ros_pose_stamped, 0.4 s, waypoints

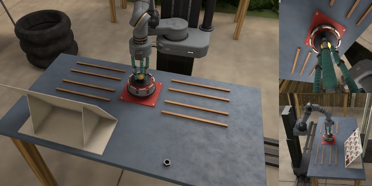R 438 -105 116, 0 0 -100, -37 -93 0, 38. Base. Camera 1309 148 893, -68 -21 -70, -27 96 -2
pose: {position: {x: 0.4376, y: -0.1048, z: 0.1156}, orientation: {x: -0.982, y: 0.189, z: -0.002, w: 0.001}}
gripper: {position: 0.0377}
base: {forward: 0.0000, left: 0.0000, turn_left: 0.000}

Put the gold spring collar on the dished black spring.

pose: {position: {x: 0.4379, y: -0.1047, z: 0.1071}, orientation: {x: -0.982, y: 0.189, z: -0.003, w: 0.002}}
gripper: {position: 0.0280}
